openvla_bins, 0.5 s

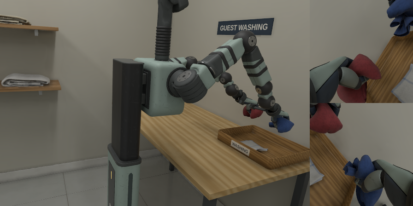R 609 118 1157, 18 91 36, 88 -32 35, 5, tips 14 34 102, 19 52 105, 3 52 105, -11 51 102. L 560 66 1339, 24 92 30, -96 28 -9, 6, tips 15 -33 102, 19 -53 106, 2 -49 105, -11 -46 103. Base. Camera 548, 6 -96 -26

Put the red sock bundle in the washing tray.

139 139 138 128 128 128 0 128 128 128 128 128 128 128 128 128 128 128 128 139 138 138 128 128 128 0 128 128 128 128 128 128 128 128 128 128 128 128 128 128 128
